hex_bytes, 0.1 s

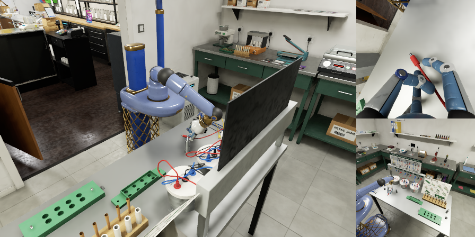R 68 770 1089, -55 77 32, 67 64 -39, 34, tips 0 28 100, 19 14 148, -18 15 147. Base. Camera 794, 1 51 86, 100 -2 0

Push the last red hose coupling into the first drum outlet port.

7F580480384782D83BA76800800800800800800800800800800800800
